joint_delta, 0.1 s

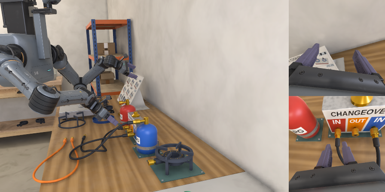R joints 59 31 -92 112 -29 -54 -83, 469 28 906, 59 38 -72, 55 -84 1, 30. L joints 8 41 10 128 -37 -86 -143, 529 464 1143, 72 54 -43, 21 -77 -60, 94. Torso joints 458. Base. Camera 806 -1256 1344, -12 97 -21, 99 11 -3

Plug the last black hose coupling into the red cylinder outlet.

R520552482537514584437500 L500500500500500499500500 B500500500
